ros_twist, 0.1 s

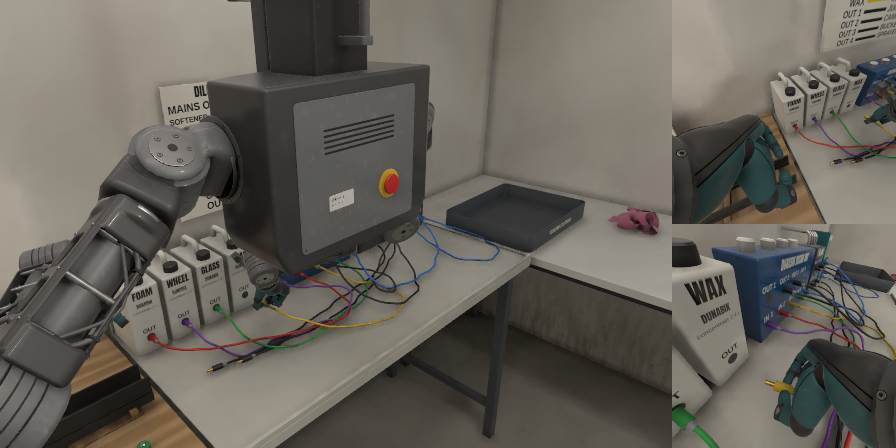R 406 -116 55, 36 21 -91, 16 -97 -16, 1, tips 17 35 105, 18 57 107, 6 45 63, -10 43 55. L 301 274 248, -20 -41 -89, -98 8 18, 11, tips 17 -29 106, 17 -66 108, 7 -43 74, -10 -40 66. Base. Camera -588 515 789, 68 -62 -39, -69 -73 -3

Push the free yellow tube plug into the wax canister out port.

right_twist: {linear: {x: 0.109, y: -0.028, z: -0.039}, angular: {x: 0.39, y: 0.08, z: -0.49}}
right_gripper: {position: 0.000}
right_thumb: {thumb_x: -0.001, thumb_y: -0.009, thumb_z: 0.005}
right_index: {index_x: -0.006, index_y: 0.017, index_z: 0.009}
right_middle: {middle_x: 0.000, middle_y: 0.000, middle_z: 0.000}
right_ring: {ring_x: 0.000, ring_y: 0.000, ring_z: 0.000}
left_twist: {linear: {x: 0.000, y: 0.000, z: 0.000}, angular: {x: 0.00, y: 0.00, z: 0.00}}
left_gripper: {position: 0.011}
left_thumb: {thumb_x: 0.000, thumb_y: 0.000, thumb_z: 0.000}
left_index: {index_x: 0.000, index_y: 0.000, index_z: 0.000}
left_middle: {middle_x: 0.000, middle_y: 0.000, middle_z: 0.000}
left_ring: {ring_x: 0.000, ring_y: 0.000, ring_z: 0.000}
cmd_vel: {linear: {x: 0.000, y: 0.000}, angular: {z: 0.00}}
